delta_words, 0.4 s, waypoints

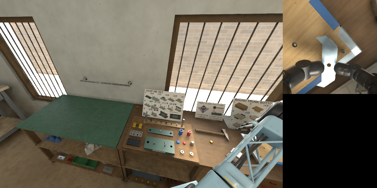R 918 773 546, 0 100 -1, -54 1 84, 17, tips 0 -22 158, 30 105 172, 0 18 159, -30 101 173. Base. Head -12 33. Camera 870, 0 55 83, 100 0 0

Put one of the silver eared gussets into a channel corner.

R left 29 down 3 away 11 tipnear 1 tipright 1 close 14t500502499i500499500m500496498r500500500
